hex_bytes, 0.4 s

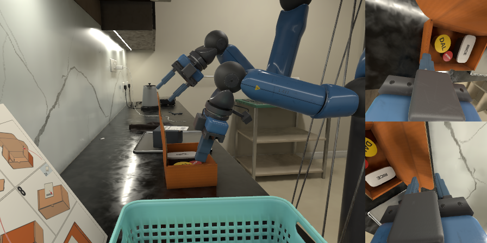R -55 52 791, -73 68 -9, -67 -73 -8, 44. L 47 215 639, -29 94 20, -9 -23 97, 0. Base. Camera 1167, 0 18 98, 100 1 0

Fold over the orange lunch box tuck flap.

8007968797E58107EA8817CB7CD8C4800800800FF7800800800
